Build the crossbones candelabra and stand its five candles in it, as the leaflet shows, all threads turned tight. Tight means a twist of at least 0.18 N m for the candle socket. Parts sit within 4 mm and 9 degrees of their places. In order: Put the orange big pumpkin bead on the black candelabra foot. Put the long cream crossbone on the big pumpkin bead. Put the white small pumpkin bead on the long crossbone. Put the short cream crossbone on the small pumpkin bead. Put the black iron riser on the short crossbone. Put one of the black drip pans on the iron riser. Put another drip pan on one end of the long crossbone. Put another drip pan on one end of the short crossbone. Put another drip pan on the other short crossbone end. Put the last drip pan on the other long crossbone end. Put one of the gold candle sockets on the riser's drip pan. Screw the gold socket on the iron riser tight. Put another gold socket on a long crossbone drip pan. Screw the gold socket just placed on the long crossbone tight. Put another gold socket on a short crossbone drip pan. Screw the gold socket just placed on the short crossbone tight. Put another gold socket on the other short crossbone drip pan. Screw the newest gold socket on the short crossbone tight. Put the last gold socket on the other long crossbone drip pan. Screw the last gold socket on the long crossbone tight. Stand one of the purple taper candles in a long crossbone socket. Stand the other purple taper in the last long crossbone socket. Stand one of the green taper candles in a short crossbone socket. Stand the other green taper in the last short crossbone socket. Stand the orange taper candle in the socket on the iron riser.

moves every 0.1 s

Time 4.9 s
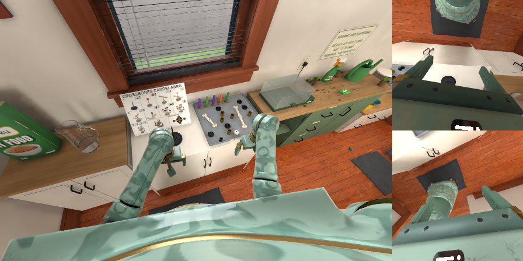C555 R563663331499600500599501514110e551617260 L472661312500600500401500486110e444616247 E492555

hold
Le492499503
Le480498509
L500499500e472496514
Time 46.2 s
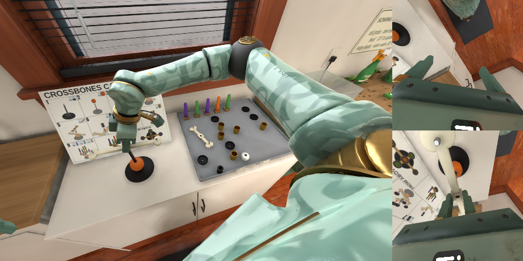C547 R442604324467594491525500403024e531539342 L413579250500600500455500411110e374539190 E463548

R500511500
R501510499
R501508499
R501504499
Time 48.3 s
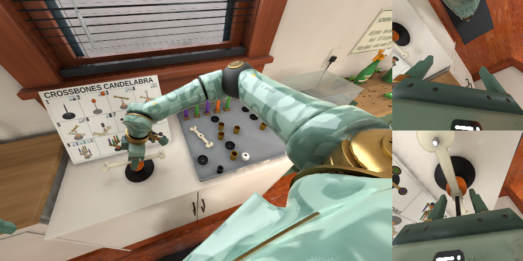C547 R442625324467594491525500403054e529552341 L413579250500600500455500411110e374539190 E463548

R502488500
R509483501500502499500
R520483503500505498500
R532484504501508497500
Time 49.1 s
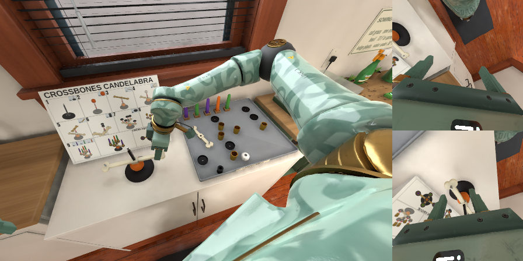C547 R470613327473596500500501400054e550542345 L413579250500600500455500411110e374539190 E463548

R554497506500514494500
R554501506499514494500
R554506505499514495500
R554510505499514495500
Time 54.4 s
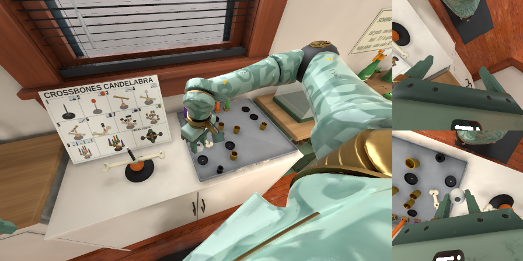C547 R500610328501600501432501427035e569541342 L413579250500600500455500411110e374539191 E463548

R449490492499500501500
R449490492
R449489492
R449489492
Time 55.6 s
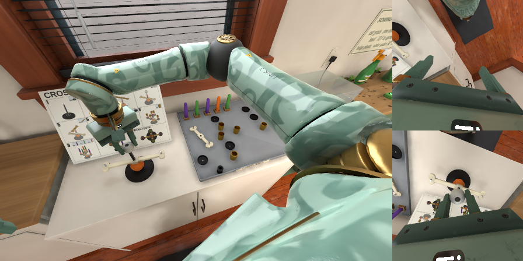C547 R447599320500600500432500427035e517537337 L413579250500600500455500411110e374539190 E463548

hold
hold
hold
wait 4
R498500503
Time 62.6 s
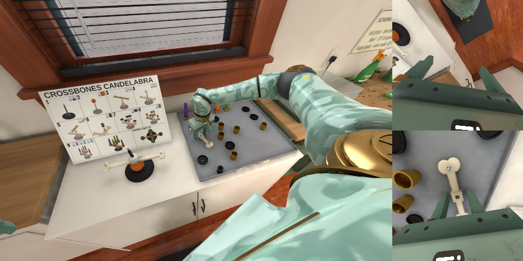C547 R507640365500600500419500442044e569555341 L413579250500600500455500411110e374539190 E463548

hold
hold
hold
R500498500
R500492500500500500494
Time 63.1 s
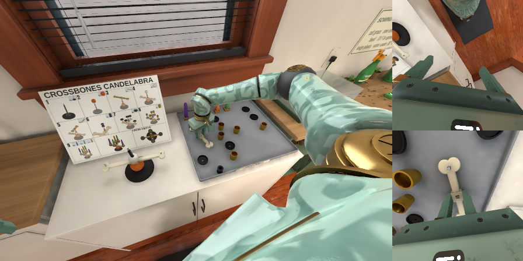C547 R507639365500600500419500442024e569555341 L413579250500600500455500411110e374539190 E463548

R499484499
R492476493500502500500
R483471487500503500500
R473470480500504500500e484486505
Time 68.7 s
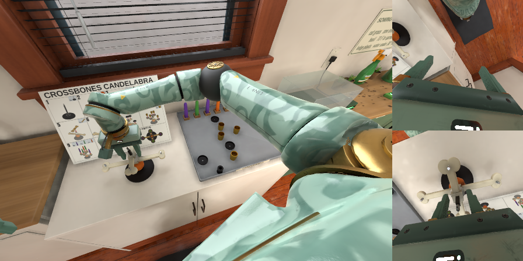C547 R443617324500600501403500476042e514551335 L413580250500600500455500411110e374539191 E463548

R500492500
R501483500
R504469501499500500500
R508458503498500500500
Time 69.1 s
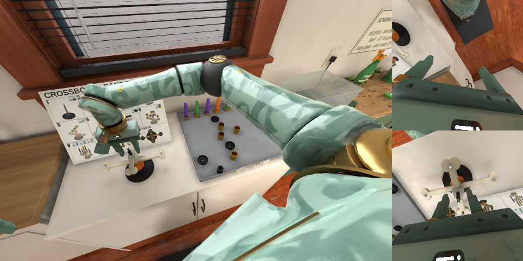C547 R444609325500600500403500476042e515546336 L413580250500600500455500411110e374539190 E463548

R521460507496499499500
R534468510493499498500
R544482509492499497500
R550495505492499497500
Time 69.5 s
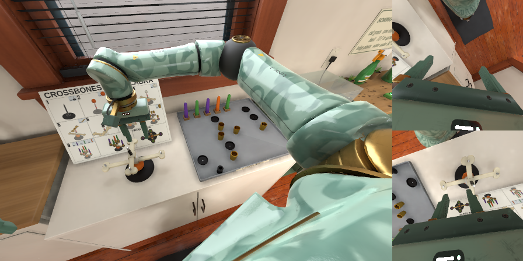C547 R457596328502600492403499475042e528539341 L413580250500600500455500411110e374539190 E463548

R551507499492499497500
R551514494493499498500
R551518492494499498500
R550518492495499498500
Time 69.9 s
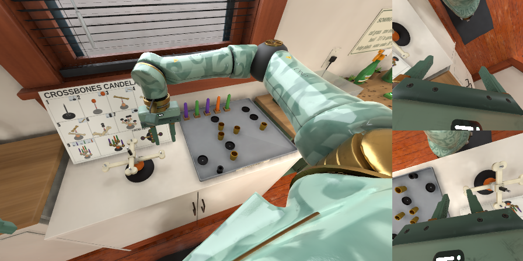C547 R479600326504598482404499473042e548542345 L413580250500600500455500411110e374539190 E463548

R550518492494500497500
R550519492494500497500
R551519492494499498500
R551518492494499498500
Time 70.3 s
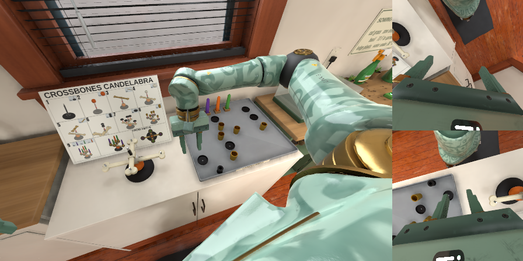C547 R498607323507596474404499473042e568547342 L413580250500600500455500411110e374539190 E463548

R550517492495499498500
R548519492495499497500
R541524493495499498500
R532528495496500498500
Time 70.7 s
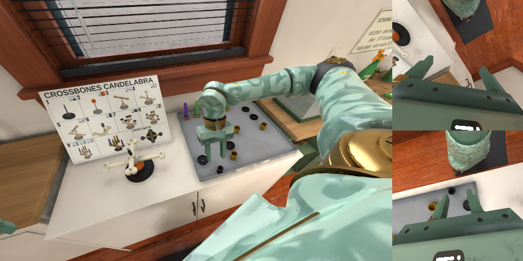C547 R521617319509593466404499472042e586549336 L413580250500600500455500411110e374539190 E463548

R519524497
R507516498
R501509499
R500505500
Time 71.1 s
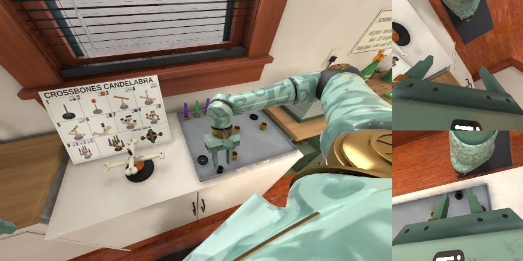C547 R526625318510593464404500472042e589552334 L413580250500600500455500411110e374539190 E463548

R500503500
hold
hold
R500499500
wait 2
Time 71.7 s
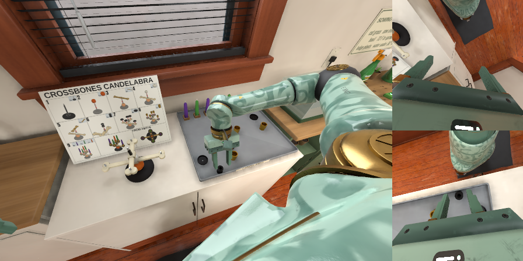C547 R526626318511593464404500472042e588552334 L413580250500600500455500411110e374539190 E463548

R500505501500499500500
R500512502
R499517502
R500518501500500501500
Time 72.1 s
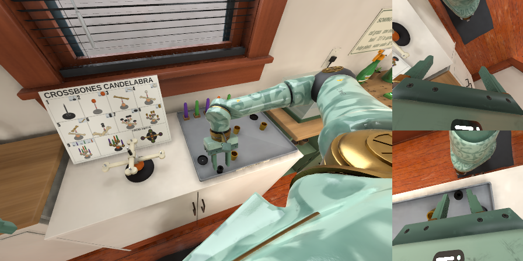C547 R525631319511593464404500471042e587554335 L413580250500600500455500411110e374539190 E463548

R500515500
R500510500
R500506500
R500504500
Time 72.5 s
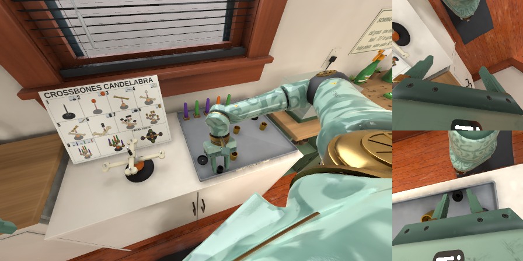C547 R525636319510593464404499471042e586556335 L413580250500600500455500411110e374539190 E463548

R500502500
hold
hold
R500500500500500500474
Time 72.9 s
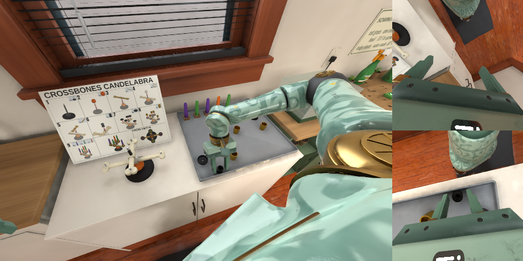C547 R525637319510593464404499471042e586556335 L413580250500600500455500411110e374539190 E463548

hold
hold
hold
R500498499
R501492499
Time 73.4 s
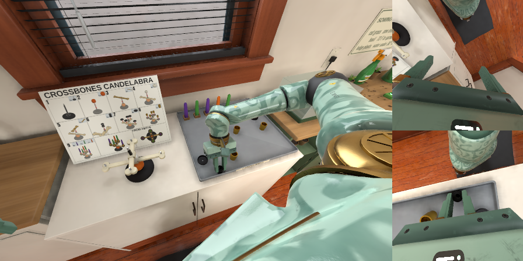C547 R525636319510593464404499471022e586556335 L413580250500600500455500411110e374539190 E463548

R499485500
R490479500
R479476500e484492509
R466477500
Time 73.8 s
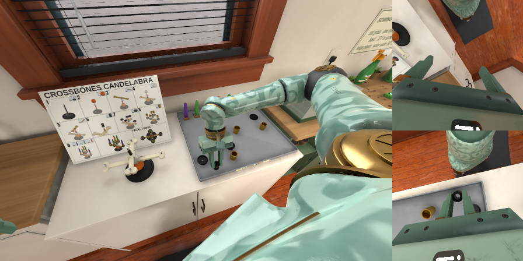C547 R519627320510593464404499471022e583553336 L413579250500600500455500411110e374539191 E463548

R457479500
R453480500
R453480500
R453480500
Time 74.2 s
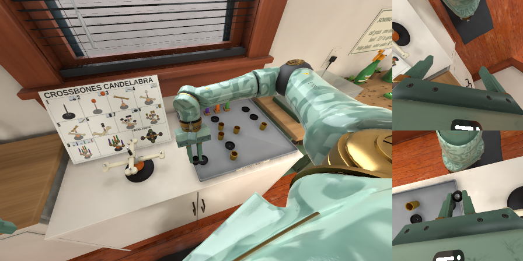C547 R501619320511593464404500471022e566552342 L413579250500600500455500411110e374539190 E463548

R453480499
R453480500
R453480500
R453480500
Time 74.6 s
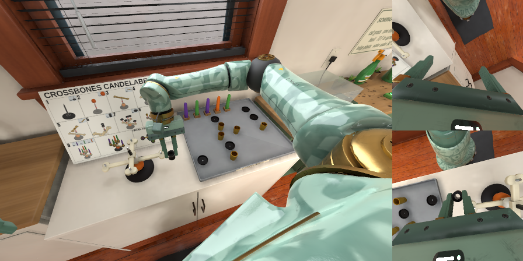C547 R477609320511593464404500471022e546550344 L413579250500600500455500411110e374539190 E463548

R453480500
R453480500
R454481500
R455481500
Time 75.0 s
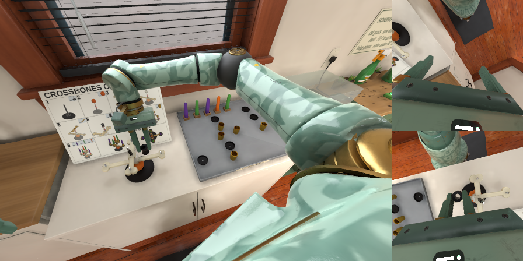C547 R459602321511593464404500471022e525545341 L413580250500600500455500411110e374539191 E463548

R459483500
R471488500
R484493501
R492496501500500500500
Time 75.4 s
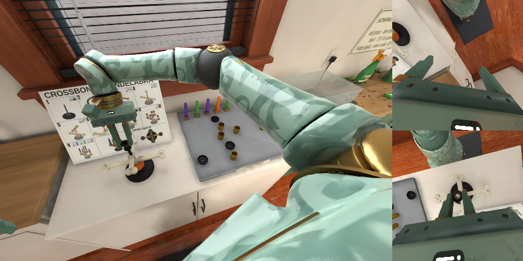C547 R445596321510593464404500471022e512541335 L413580250500600500455500411110e374539191 E463548

R496498500
R498499500
hold
hold
hold
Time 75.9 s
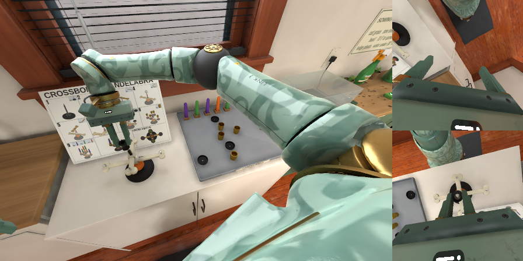C547 R444596321511593464404500471022e510541334 L413580250500600500455500411110e374539190 E463548

hold
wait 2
R499501503
R498503505
R498506505
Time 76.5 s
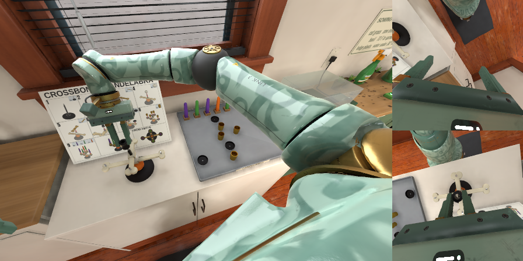C547 R444597322511593464404500471022e510541333 L413580250500600500455500411110e374539190 E463548

R499508504
R500509501
R500509500
R500510500
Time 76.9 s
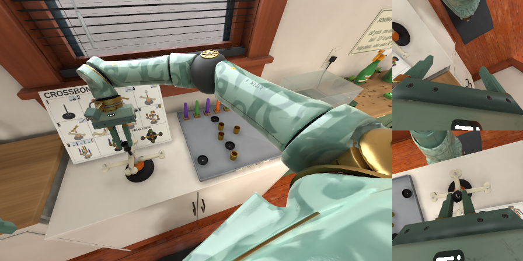C547 R443601323511593464404500471022e509544333 L413580250500600500455500411110e374539190 E463548

R500512500
R500516499
R501519499
R501516500
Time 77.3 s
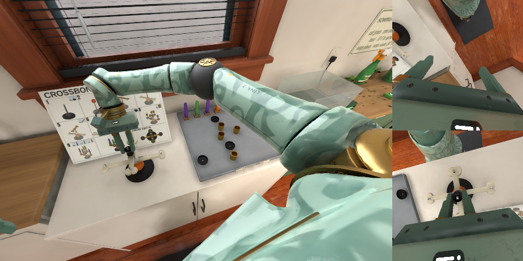C547 R443607323511593464404500471022e508548333 L413580250500600500455500411110e374539190 E463548

R500510500
R500504499
hold
hold
R500503499500500500540
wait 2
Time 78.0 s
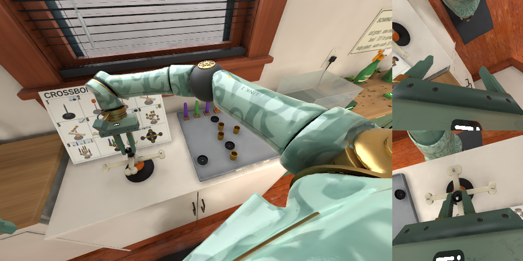C547 R443610323511593464404500471022e508549332 L413580250500600500455500411110e374540191 E463548

hold
hold
hold
R500499500
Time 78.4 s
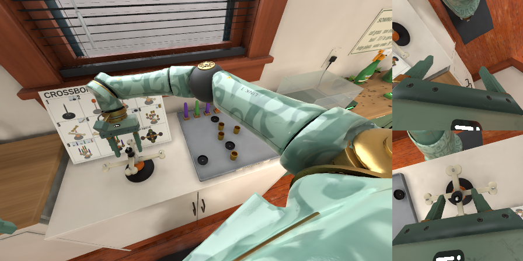C547 R443611323511593464404500471062e508549332 L413580250500600500455500411110e374539190 E463548

hold
R501498500
R501491500
R502483500500499500500
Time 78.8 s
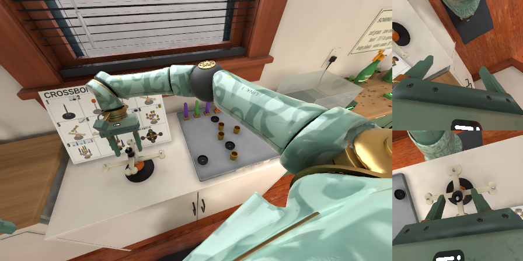C547 R443609323511593464404500471062e508548332 L413579250500600500455500411110e374539190 E463548

R506476500501496501500
R513473502502491501500
R523480504503485501500
R532490505504479502500
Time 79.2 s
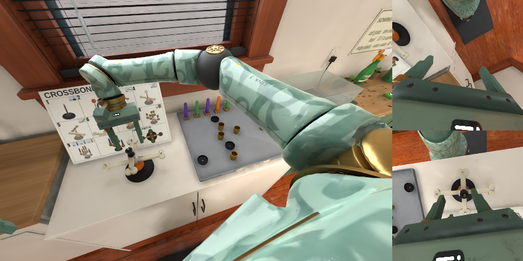C547 R449599324514594469409499458062e513541336 L413580250500600500455500411110e374539191 E463548

R541497506506474504500
R547502507506469505500
R548511507506467505500
R547521507505468505500
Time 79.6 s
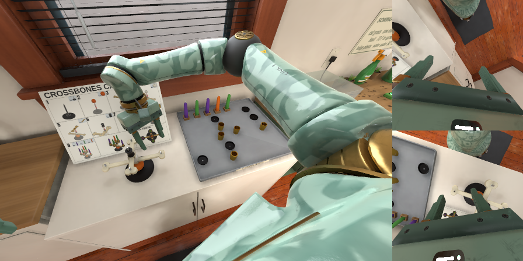C547 R468601327517597485436499423062e530537342 L413579250500600500455500411110e374539190 E463548

R545527506504469506500
R543529506503470507500
R543530506503471507500
R542530505502471507500
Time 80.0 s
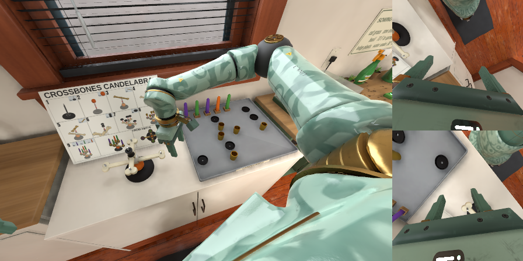C547 R488614330511599497477500403062e550540345 L413579250500600500455500411110e374539190 E463548

R540528504501472506500
R537526504501474506500
R531522503500478505500
R525517502499483504500
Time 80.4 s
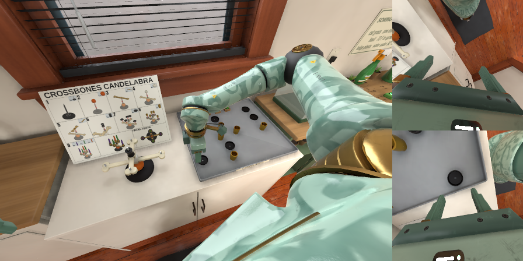C547 R503625331503600500517500401062e568544342 L413579250500600500455500411110e374539190 E463548

R515510501500489503500
R508505501500495501500
R504503500500497500500
R503502500
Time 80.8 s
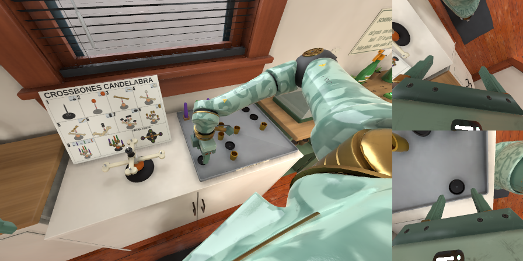C547 R508629332500600500528500404062e574545341 L413580250500600500455500411110e374539190 E463548

R502501500
R501500500500500500500
hold
hold
hold
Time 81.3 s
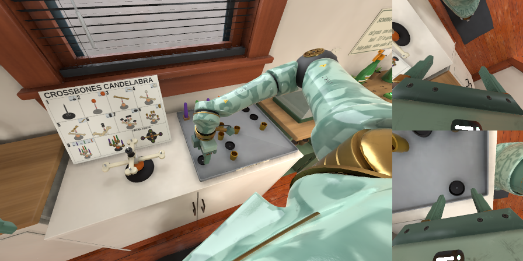C547 R509629332500600500529500404062e574545341 L413579250500600500455500411110e374539190 E463548

R500505500
R500512500
R500517501
R500519501499500500500
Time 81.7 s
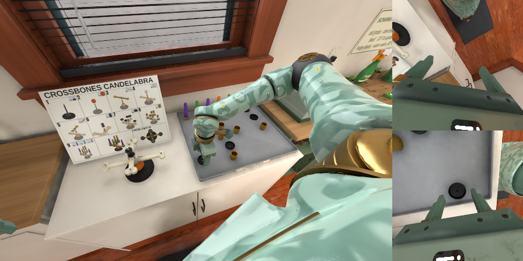C547 R509635332500600500529500404062e573548341 L413579250500600500455500411110e374539190 E463548

R500515500
R500510499
R500506500
R500504500
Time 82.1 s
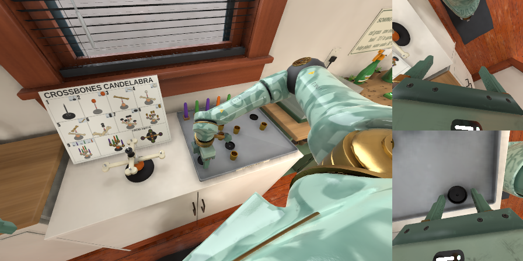C547 R508639332500600499529499404062e572550341 L413579250500600500455500411110e374539191 E463548

R500502500
hold
hold
R500499499500500500477
hold
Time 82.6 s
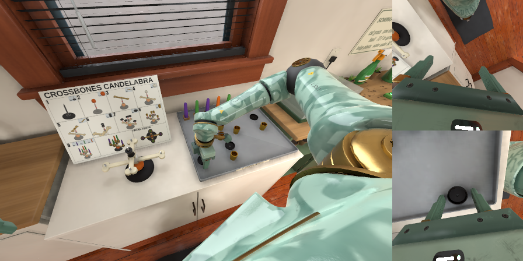C547 R508640332500600499529499404055e572551341 L413579250500600500455500411110e374539190 E463548

hold
hold
R500498500
R501492500
R499484500
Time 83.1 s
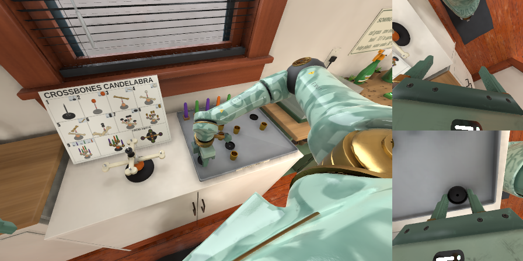C547 R509638332500600499529499404045e572550341 L413580250500600500455500411110e374539190 E463548

R489477499
R477472497
R466471495e470486508
R458473494e462486508
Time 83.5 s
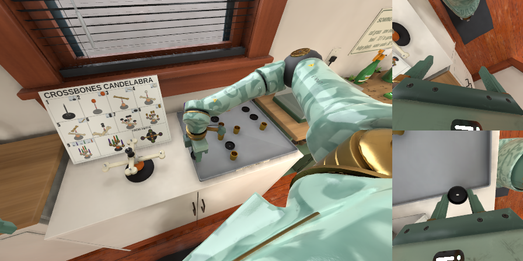C547 R499627331500600499529499404045e565545343 L413579250500600500455500411110e374539190 E463548

R455474494
R455473494
R455474494
R455474495
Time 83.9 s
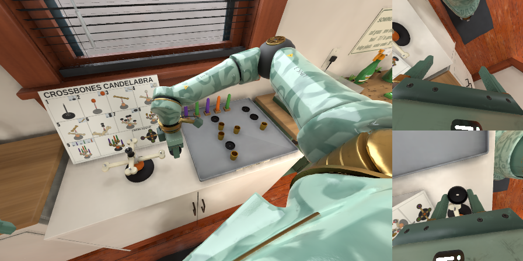C547 R479615329500600499529499404045e547540345 L413579250500600500455500411110e374539190 E463548

R455474494
R455474494
R457475495
R460476495
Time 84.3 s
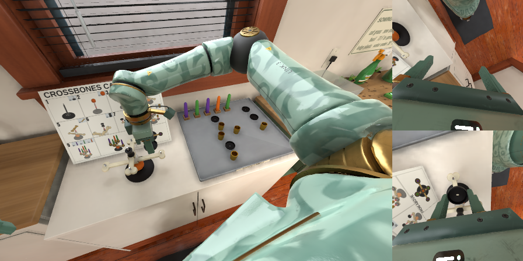C547 R460604327500600499529499404045e529535341 L413579250500600500455500411110e374539191 E463548

R471483496
R484490497
R492494499
R496496500
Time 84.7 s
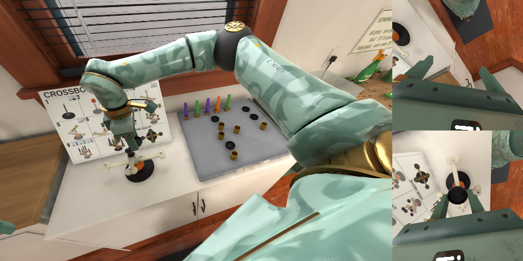C547 R451599326500600499529499404045e521532338 L413579250500600500455500411110e374539190 E463548

hold
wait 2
R500500500
hold
hold
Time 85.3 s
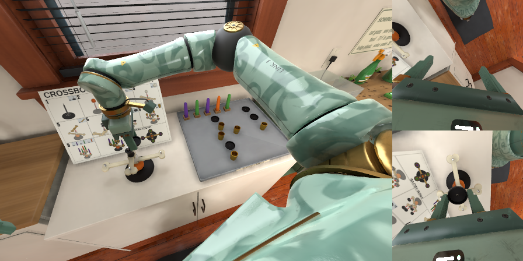C547 R450599326500600499529499404045e520532338 L413579250500600500455500411110e374539190 E463548

hold
R497500498
R492500497
R486501496
R484502495501500500500
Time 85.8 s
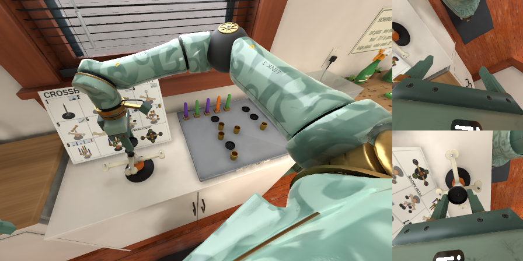C547 R447599325500600499529499404045e517533336 L413579250500600500455500411110e374539190 E463548

R488505496
R495507498
R499509500500500501500
R500510500
